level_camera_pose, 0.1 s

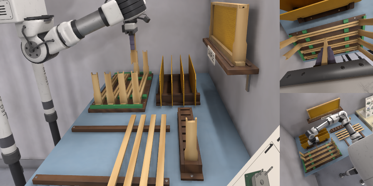R -52 218 1204, 0 100 0, -13 0 -99, 9. Base. Camera 458, -3 36 93, 100 7 0
R487555551500600500487500401009 B500500500

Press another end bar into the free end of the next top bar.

R484558564500600500487500401000
